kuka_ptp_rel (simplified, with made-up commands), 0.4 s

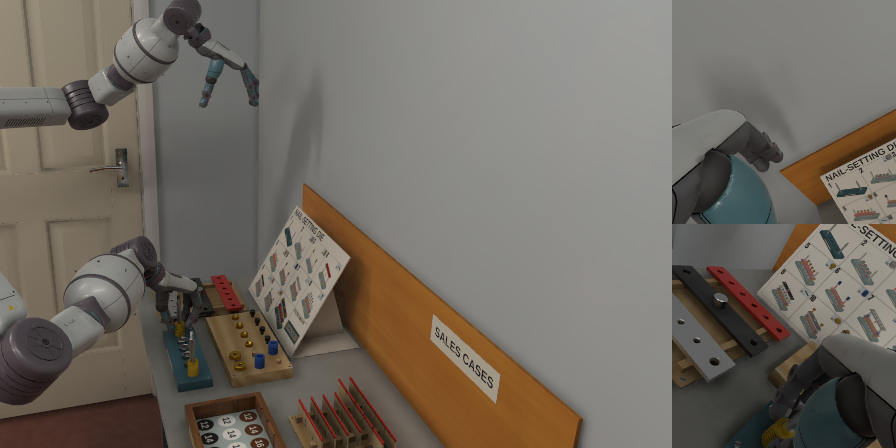R joints 43 42 -58 116 19 -68 49, 588 -92 59, 2 0 -100, 97 25 3, 18, tips 22 38 154, 34 76 155, 9 77 155. L joints 93 29 -47 90 50 -103 41, 800 131 587, 0 0 -100, -100 0 0, 119, tips 22 14 152, 30 -130 154, 6 -130 154. Torso joints 546. Base. Camera 236 -1608 888, 44 83 -34, 89 -45 5

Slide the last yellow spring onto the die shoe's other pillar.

R: GRIP(30.4)
R: SET_thumb({thumb_x -0.1, thumb_y -5.1, thumb_z -0.7})
R: SET_index({index_x 0.2, index_y 7.2, index_z 0.2})
R: SET_middle({middle_x 0.0, middle_y 6.6, middle_z -0.2})
